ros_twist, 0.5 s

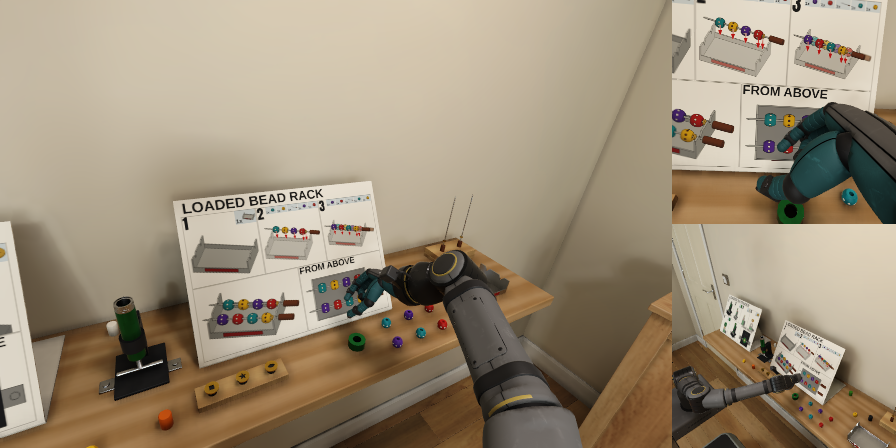R 445 -359 107, 25 59 -77, 92 -40 0, 19, tips 13 17 104, 13 62 105, 5 36 63. Base. Camera 40 -69 516, 77 -46 -44, -48 -87 7

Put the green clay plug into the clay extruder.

twist: {linear: {x: 0.000, y: 0.001, z: 0.000}, angular: {x: 0.00, y: 0.00, z: 0.00}}
gripper: {position: 0.019}
thumb: {thumb_x: 0.000, thumb_y: 0.000, thumb_z: 0.000}
index: {index_x: 0.000, index_y: 0.000, index_z: 0.000}
middle: {middle_x: 0.000, middle_y: 0.000, middle_z: 0.000}
cmd_vel: {linear: {x: 0.037, y: -0.164}, angular: {z: -0.004}}
